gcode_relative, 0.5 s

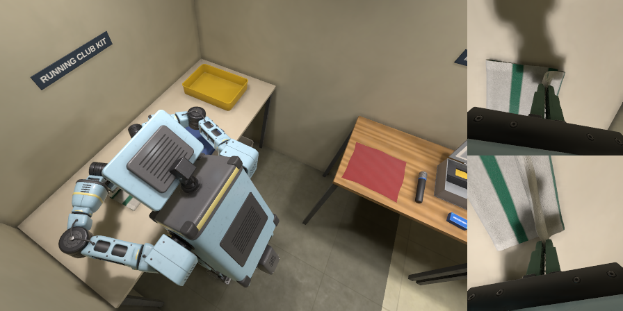R 595 -127 101, 16 -1 -99, 99 -1 16, 4. L 589 131 102, 16 8 -98, 99 0 16, 4. Base. Camera -214 267 1204, 28 -48 -83, -86 -50 0

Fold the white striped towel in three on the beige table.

T1 G91 G1 X-31.5 Y-0.9 Z-19.2 A0.1 B-10.2 C0.0 S3.6
T2 G91 G1 X-30.1 Y-3.0 Z-19.9 A3.6 B-10.2 C0.5 S3.1
